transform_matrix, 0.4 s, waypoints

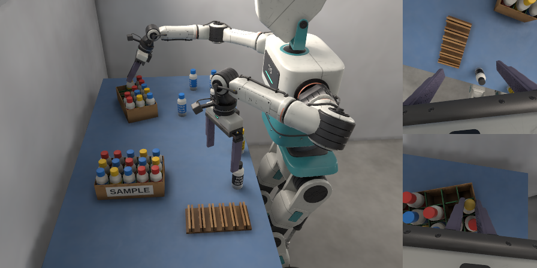R 709 -432 119, 50 -1 -87, -2 -100 0, 26. L 361 300 213, 0 0 -100, 42 -91 0, 128. Base. Camera 501 1133 919, -7 -80 -60, -100 9 0
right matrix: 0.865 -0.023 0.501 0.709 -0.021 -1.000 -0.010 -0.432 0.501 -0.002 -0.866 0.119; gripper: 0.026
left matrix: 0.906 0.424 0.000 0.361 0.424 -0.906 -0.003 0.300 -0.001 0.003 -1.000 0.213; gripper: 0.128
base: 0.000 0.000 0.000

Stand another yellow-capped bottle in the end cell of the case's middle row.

right matrix: 0.866 -0.023 0.500 0.709 -0.021 -1.000 -0.010 -0.432 0.500 -0.002 -0.866 0.115; gripper: 0.041
left matrix: 0.906 0.424 0.000 0.360 0.424 -0.906 -0.003 0.300 -0.001 0.003 -1.000 0.214
